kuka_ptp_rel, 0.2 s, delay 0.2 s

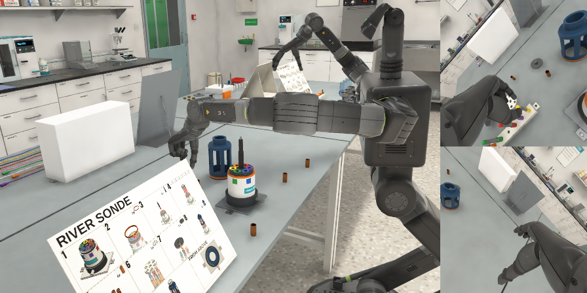R joints 110 82 -59 105 -90 101 -158, 382 -440 386, 0 0 -100, 100 0 0, 96, tips 15 -12 123, 21 106 124, 4 106 125, -13 107 122, -28 104 102. L joints 113 44 -114 79 103 -45 3, 618 239 180, 0 0 -100, -88 48 1, 11, tips 15 -28 125, 16 -65 126, 6 -43 74, -10 -40 66, -21 -39 59. Torso joints 262. Base. Camera 199 1235 626, 28 -90 -34, -96 -28 -3

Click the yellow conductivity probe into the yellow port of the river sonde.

L: PTP_REL {A1 0.06, A2 -1.61, A3 -2.31, A4 -0.74, A5 -4.67, A6 0.61, A7 9.80}
L: GRIP(11.5)
